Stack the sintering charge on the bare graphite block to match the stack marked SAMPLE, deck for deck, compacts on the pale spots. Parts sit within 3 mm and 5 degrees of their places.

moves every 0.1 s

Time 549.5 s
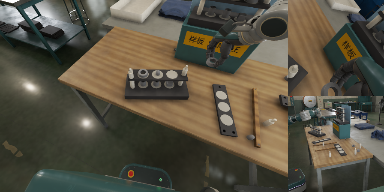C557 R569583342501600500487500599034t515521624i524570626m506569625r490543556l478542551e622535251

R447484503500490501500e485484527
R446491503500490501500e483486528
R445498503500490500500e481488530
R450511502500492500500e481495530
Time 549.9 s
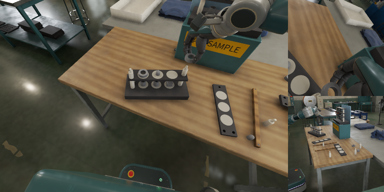C557 R544580344501600500471500596034t515521624i524570626m506569625r490543556l478542551e615529263

R460526502500494500500e486503526
R475533500500496500500e491509519
R488530499e497510511
R495519499501499500500t501522495
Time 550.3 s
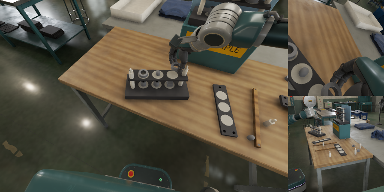C557 R535592344501600500466501594034t515521624i524570626m506569625r490543556l478542551e610531271

R498508499
hold
hold
R495508497
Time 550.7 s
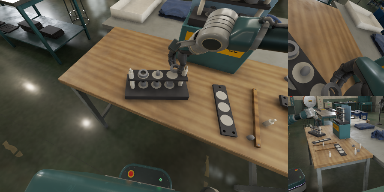C557 R535594344501600500466500594034t514521624i523569626m506569625r490543556l478542551e610532272

R492517496
R493518496
R497513498
R499506498
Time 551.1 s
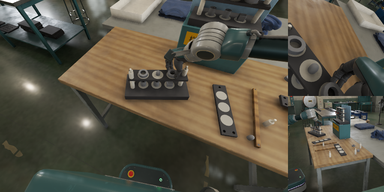C557 R533600343501600500466500594034t514521624i523569626m506569625r490543556l478542551e610535274

R499502499
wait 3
R499501499t501511498i500494499m500495499
Rt500501500i500500501m500499500
Rt500499500i500501500m500501500
Rt500499500i499502500m500502500
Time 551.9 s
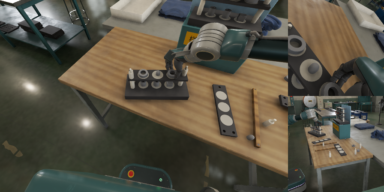C557 R533601343501600500466500594037t514519624i524571626m506570625r490543556l478542551e610535274

R499500499t500498500i500502500m500502500
R499497499t500498500i500503500m500503500
R499490499t501493500i500510500m500509500r500498504l501498502
R502481499t501494500i500510499m500509500l500499503
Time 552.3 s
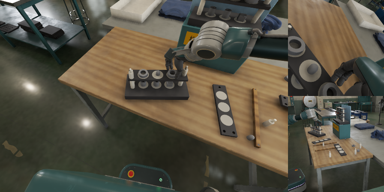C557 R533598343501600500466500594048t514514624i524578626m506577626r490542558l478541552e610534274

R515476500500502500500t501496500i500506500m500507500r500498507l501498506e507491485
R530477500500505500500i500502500r500500504l500499504e513494477
R543486500500509500500r500500504e518501472
R550496499500513500500l500500502e520508470
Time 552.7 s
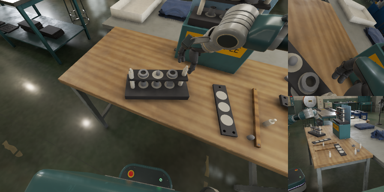C557 R547591344500600500474500597055t515512624i524582626m506581626r490541563l478539557e615532265

R552503493500515500500r500500502e520510467
R551505486500516500500t500501500r500500502
R549505480500516500500l501500501
R548506476500517499500r500499501
